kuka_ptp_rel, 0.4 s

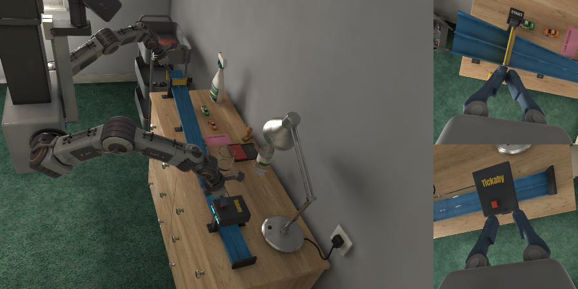R joints 134 21 -3 71 5 -36 -24, 556 -377 1015, 44 0 -90, 1 -100 0, 23. L joints 121 16 -45 50 -53 -28 15, 560 438 1028, 50 0 -87, 1 -100 0, 0. Torso joints 540. Base. Camera 152 -1047 1912, 34 68 -65, 93 -32 16

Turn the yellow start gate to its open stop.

R: PTP_REL {A1 4.58, A2 0.22, A3 -1.36, A4 4.76, A5 0.43, A6 0.62, A7 -0.53}
R: GRIP(71.6)
L: PTP_REL {A1 -4.28, A2 5.61, A3 3.32, A4 -6.66, A5 1.03, A6 -1.79, A7 -1.72}
